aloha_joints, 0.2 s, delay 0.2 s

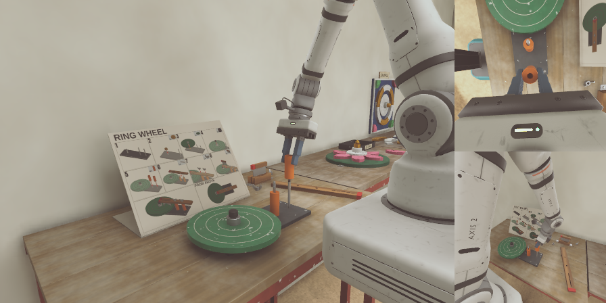R joints 15 20 128 28 42 -133, 437 -28 163, -3 34 -94, 100 9 0, 25. Torso joints 534. Base. Camera -136 612 370, 80 -57 -20, -59 -81 -3
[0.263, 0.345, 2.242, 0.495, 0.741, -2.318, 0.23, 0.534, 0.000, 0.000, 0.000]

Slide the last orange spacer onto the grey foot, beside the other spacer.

[0.263, 0.406, 2.255, 0.536, 0.678, -2.374, 0.00, 0.534, 0.000, 0.000, 0.000]
